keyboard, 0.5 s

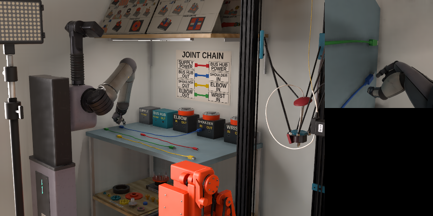R -250 510 2406, 35 77 54, -84 0 54, 18, tips 13 18 105, 13 61 105, 6 36 62, -8 34 55. Base. Camera 1401, 0 17 99, 100 0 0

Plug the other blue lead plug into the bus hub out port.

> d1 f12 w2 x1
